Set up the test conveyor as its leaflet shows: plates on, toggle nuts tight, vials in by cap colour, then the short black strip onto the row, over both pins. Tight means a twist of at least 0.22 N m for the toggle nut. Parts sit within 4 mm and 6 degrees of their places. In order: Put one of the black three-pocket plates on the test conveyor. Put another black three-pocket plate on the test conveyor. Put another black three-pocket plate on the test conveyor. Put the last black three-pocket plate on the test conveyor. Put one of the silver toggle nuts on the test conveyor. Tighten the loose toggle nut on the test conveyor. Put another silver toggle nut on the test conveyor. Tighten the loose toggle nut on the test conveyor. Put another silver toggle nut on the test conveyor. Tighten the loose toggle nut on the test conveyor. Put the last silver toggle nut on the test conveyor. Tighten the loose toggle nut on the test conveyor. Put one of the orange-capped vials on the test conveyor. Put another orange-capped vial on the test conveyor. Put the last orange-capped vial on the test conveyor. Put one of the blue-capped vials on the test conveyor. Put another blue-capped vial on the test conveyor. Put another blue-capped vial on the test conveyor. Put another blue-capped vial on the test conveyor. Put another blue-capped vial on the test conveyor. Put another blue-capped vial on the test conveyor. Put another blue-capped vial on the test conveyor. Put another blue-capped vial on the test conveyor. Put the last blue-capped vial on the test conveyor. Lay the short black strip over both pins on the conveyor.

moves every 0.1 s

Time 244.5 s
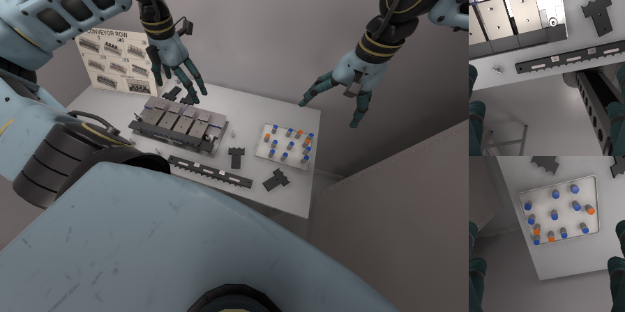C564 R560575321500600500414500551112t519434631i519566631m481566631r481434631e591511251 L462578342500600500586500449112t519566631i519434631m481434631r481566631e396541307

R500500498 L500499498
R501501498 L499501498
R501506498e499508501 L499507498e500508500
R501514498e500516501 L500514498e500516500
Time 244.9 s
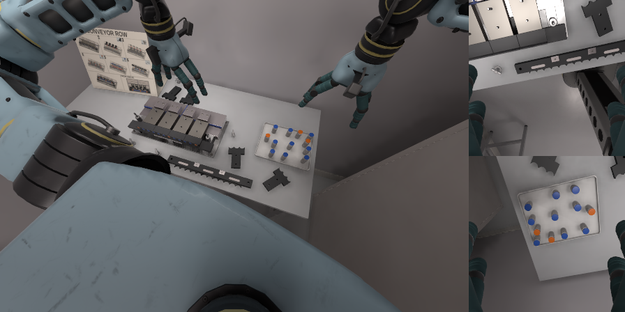C564 R561576321500600500414500551112t519434631i519566631m481566631r481434631e591511251 L462578343500600500586500449112t519566631i519434631m481434631r481566631e396541307

R500522499e500523501 L500522498e500522500
R500529499e500526502 L500528498e500525500
R500530499e500527502 L499530498e499523499
R500526498e500526501 L499526498e500524499
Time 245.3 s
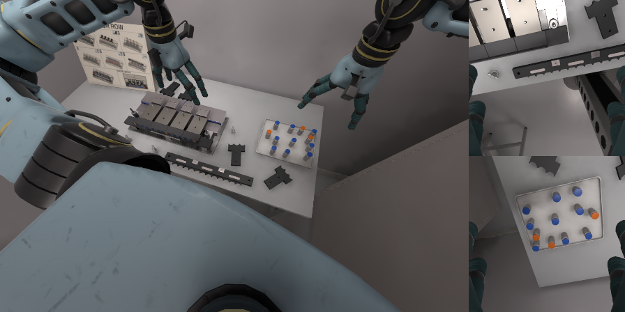C564 R560577321500600500414500551112t519434631i519566631m481566631r481434631e591511251 L462580343500600500586500449112t519566631i519434631m481434631r481566631e396540307

R500525498e500526501 L499525497e500523499
R501523498e500525500 L500523497e500526501
R501524498e500525501 L500524498e500525501
R501522498e499524500 L500523498e501526501
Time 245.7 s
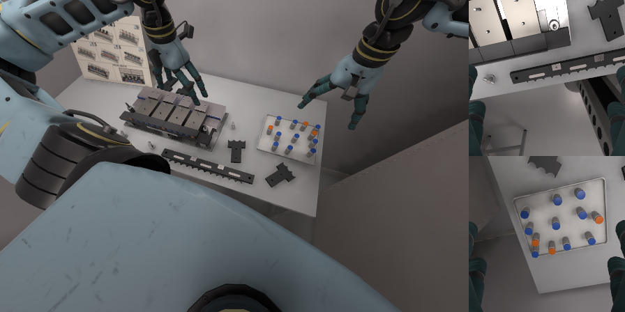C564 R561577321500600500414500551112t519434631i519566631m481566631r481434631e592511251 L462580343500600500586500449112t519566631i519434631m481434631r481566631e396540307

R500524498e499526501 L499524498e501528501
R500525498e499527501 L499524498e501529501
R500526498e499527501 L499525498e501529501
R500526499e499527501 L500526498e501528501
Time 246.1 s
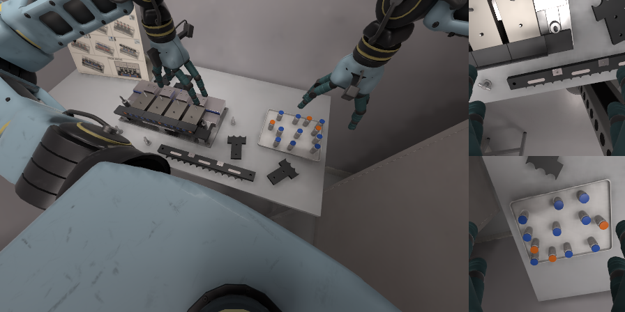C564 R560577321500600500414500551112t519434631i519566631m481566631r481434631e592511251 L462579342500600500586500449112t519566631i519434631m481434631r481566631e396540307

R500523499e499526501 L500524498e501529502
R501518499e499524500 L500518498e501524501
R501510498 L499510498e500514500
L499504498
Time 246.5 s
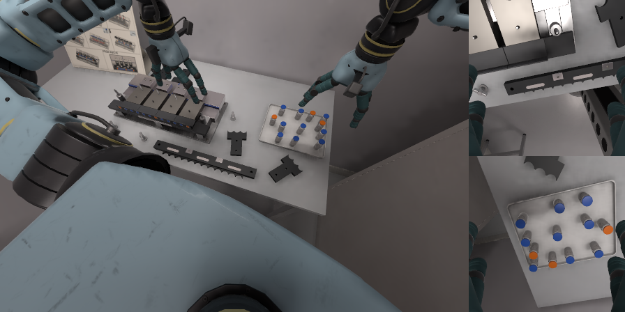C564 R561575321500600500414500551112t519434631i519566631m481566631r481434631e591511251 L461578342500600500586499449112t519566631i519434631m481434631r481566631e396541307

hold
hold
hold
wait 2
L501501498500499500500
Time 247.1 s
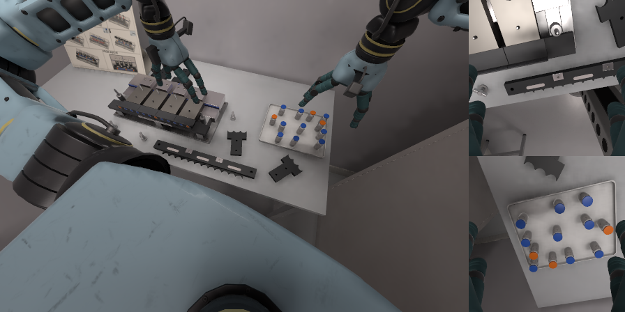C564 R561575321500600500414500551112t519434631i519566631m481566631r481434631e591511251 L462578343500600500586500449112t519566631i519434631m481434631r481566631e396540307

L502504497499496499500
L505507496498492497500e501512504
L509510495498489496500e502520505
R500500499e499501501 L515513494497487495500e505521508
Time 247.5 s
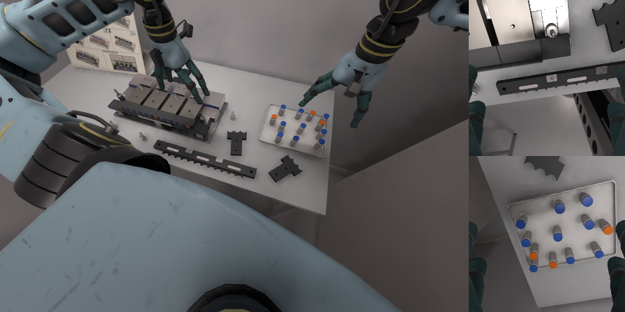C564 R561575321500600500414500551112t519434631i519566631m481566631r481434631e591511251 L463580342503600498589496455112t519566631i519434631m481434631r481566631e396543308

L521515492496486495500e508523512
L527514490496485496500e512521516
L532514488496486497500e516517519
L536512486497487499500e521513522
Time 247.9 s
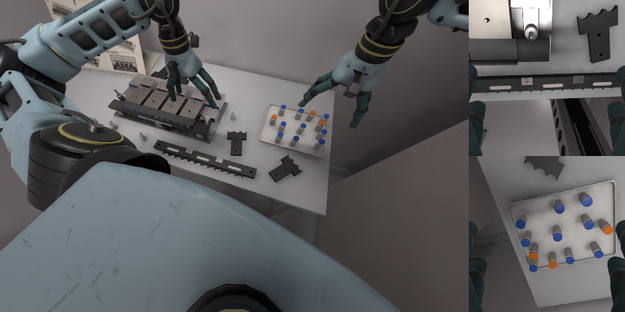C564 R561576321500600500414500551112t519434631i519566631m481566631r481434631e591511251 L472585339509599494596490472112t519566631i519434631m481434631r481566631e400550312

L537510486498488501500e524509524
L535508486500489503500e525501524
L531506487502490504500e525495522
L526504488503491505500e522491519
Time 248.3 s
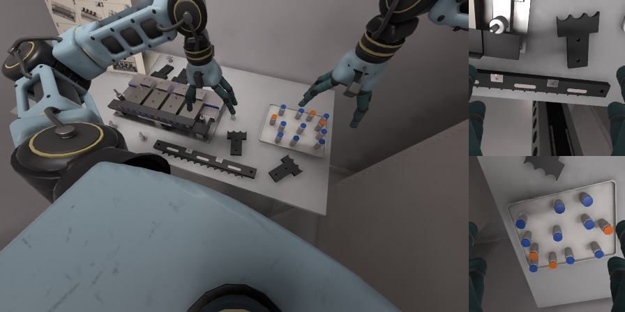C564 R560575321500600500414500551112t519434631i519566631m481566631r481434631e591511251 L484588335506600494599493486112t519566631i519434631m481434631r481566631e408552320

L520502490504492505500e520488516
L514501492504493504500e517488512
L509501495504495503500e511491508
L505500497503497502500e507493506
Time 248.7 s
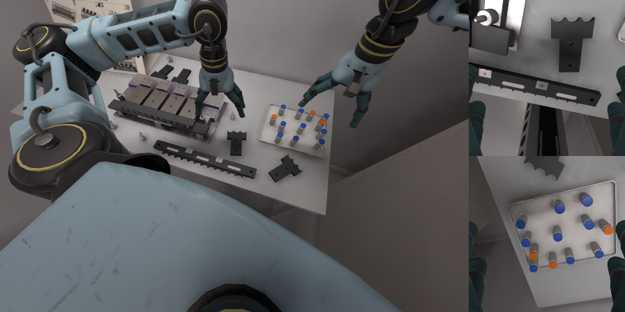C564 R560575321500600500414500551112t519434631i519566631m481566631r481434631e591511251 L489589333501600499600499494112t519566631i519434631m481434631r481566631e414548325

hold
hold
hold
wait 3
L501499497
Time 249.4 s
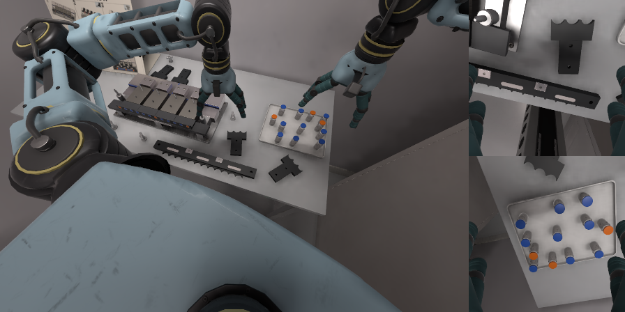C564 R560576321500600500414500551112t519434631i519566631m481566631r481434631e591511251 L490590333500600500600500495112t519566631i519434631m481434631r481566631e415547325

hold
hold
L500499498
hold
hold
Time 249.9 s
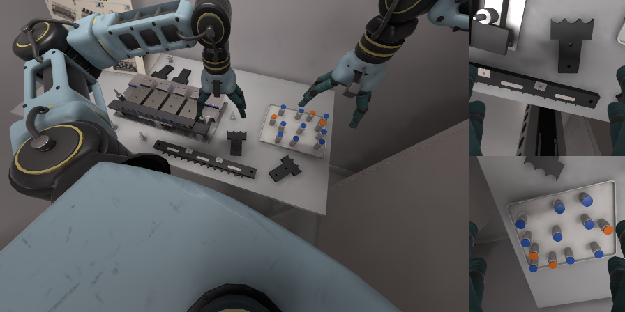C564 R560576321500600500414500551112t519434631i519566631m481566631r481434631e591511251 L490589332500600500600500495112t519566631i519434631m481434631r481566631e415547325

R512502494t500507500i500493500m500493500r500507500 L505512498t500493500i500507500m500507500r500493500
R526504489t500512500i500488500m500488500r500512500 L510526498t500488500i500512500m500512500r500488500
R544507482t500511500i500489500m500489500r500511500 L517543498t500488500i500512500m500512500r500488500
R557510477t500511499i500489499m500489499r500511499 L521554498t500489500i500511500m500511500r500489500
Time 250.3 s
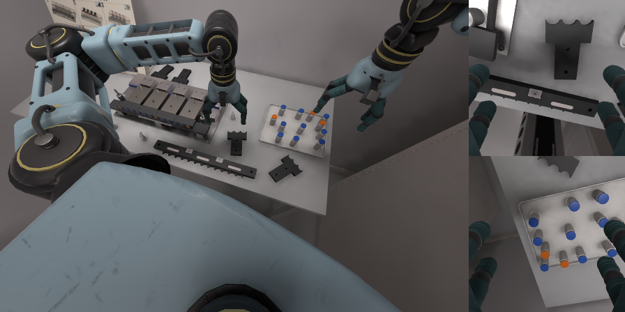C564 R570577317500600500414500551092t519446631i519554632m481554632r481446632e596512247 L494599332500600500600500495092t519553631i519446631m481446631r481554631e417549327

R564511474t500511500i500489500m500489500r500511500 L523561498500500500500t500489500i500511500m500511500r500489500
R567512472t500511500i500489500m500489500r500511500 L522561498t500489500i500511500m500511500r500489500
R568512472t500511500i500488500m500488500r500512500 L518550498t500489500i500511500m500511500r500489500
R567512472t500503500i500495500m500495500r500505500 L513537498t500496500i500509500m500509500r500491500
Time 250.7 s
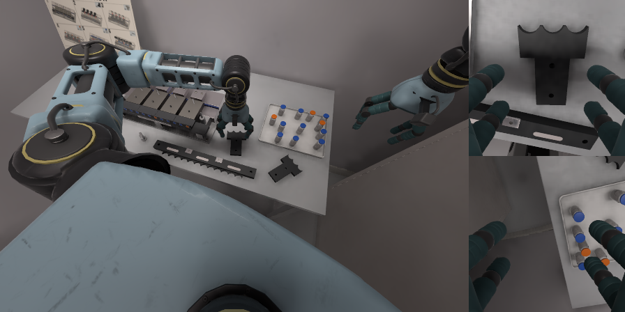C564 R593582308499600500414499551065t519460631i519541631m481541631r481459631e607516235 L500619332499600499600501496066t519540631i519458631m481458631r481542631e424557329

R565512473t500513499i500480498m500480498r500520498 L508521499t500496500i500504500m500504500r500496500
R561511475t500504500i500495500m500495500r500505500 Lt500499500i500500499m500500499r500500499
R551509479t500516498i500478496m500478496r500522496 Lt500492499i500510499m500510499r500490499
R537506484t500496500i500505500m500505500r500495500 Lt500499500i500502500m500502500r500498500
